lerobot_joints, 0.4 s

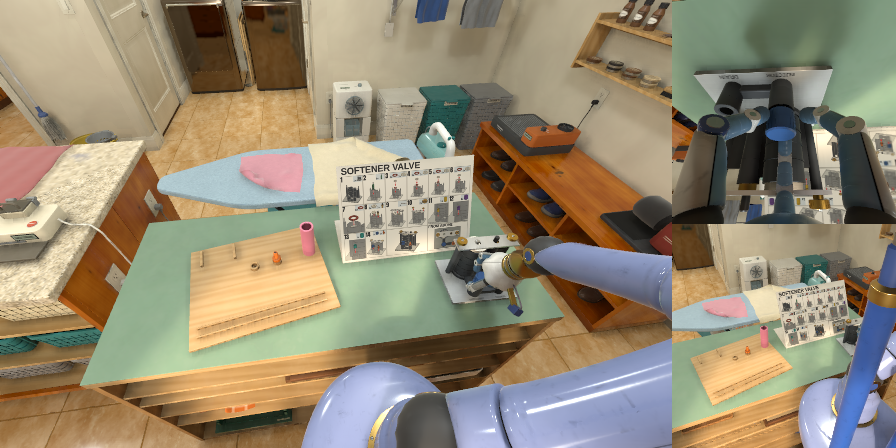R joints 99 44 60 121 -53 25 -61, 402 -305 82, 40 -2 -92, 52 83 20, 39, tips 0 -27 146, 23 16 146, -23 15 146. Torso joints 574. Base. Camera 19 140 750, 69 -9 -72, -13 -99 0
{"j1.pos": 99.1, "j2.pos": 44.1, "j3.pos": 60.2, "j4.pos": 121.5, "j5.pos": -53.5, "j6.pos": 24.6, "j7.pos": -61.2, "grip.pos": 27, "thumb_x.pos": 0.0, "thumb_y.pos": -27.2, "thumb_z.pos": 146.0, "index_x.pos": 22.9, "index_y.pos": 15.9, "index_z.pos": 146.4, "middle_x.pos": -22.6, "middle_y.pos": 14.6, "middle_z.pos": 146.4, "t1.pos": 574.2, "forward.pos": 0.0, "left.pos": 0.0, "turn_left.pos": 0.0}

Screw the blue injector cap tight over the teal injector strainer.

{"j1.pos": 103.6, "j2.pos": 66.9, "j3.pos": 75.4, "j4.pos": 105.2, "j5.pos": -49.6, "j6.pos": 55.1, "j7.pos": -114.3, "grip.pos": 27, "thumb_x.pos": 0.0, "thumb_y.pos": -25.8, "thumb_z.pos": 145.6, "index_x.pos": 23.4, "index_y.pos": 15.7, "index_z.pos": 146.3, "middle_x.pos": -22.9, "middle_y.pos": 14.0, "middle_z.pos": 145.9, "t1.pos": 574.3, "forward.pos": 0.0, "left.pos": 0.0, "turn_left.pos": 0.0}
